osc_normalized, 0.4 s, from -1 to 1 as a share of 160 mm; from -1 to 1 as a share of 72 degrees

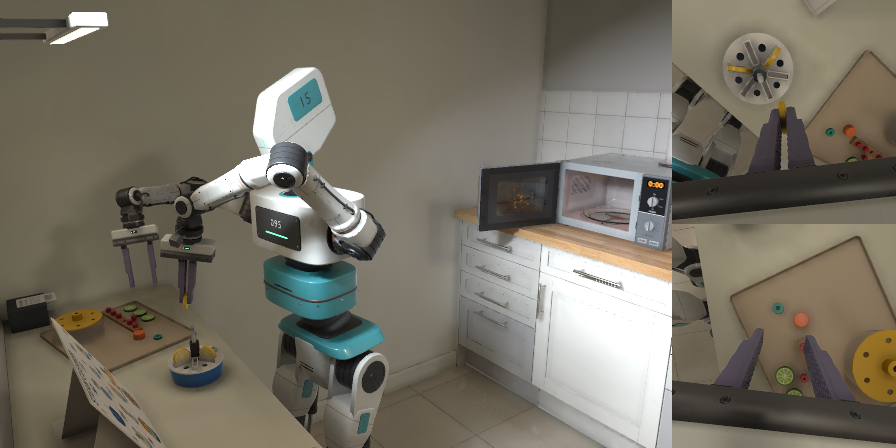R 390 -367 168, 8 30 -95, 88 -46 -7, 55. L 400 -71 206, 7 -16 -98, 74 -65 16, 8. Base. Camera 1006 1203 778, -64 -72 -27, -74 67 -3

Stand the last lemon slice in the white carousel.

[-0.113, -0.561, -0.216, -0.144, 0.060, -0.150, 0.15, -0.055, 0.015, -0.233, 0.098, 0.063, 0.137, 0.89, 0.000, 0.000, 0.000]
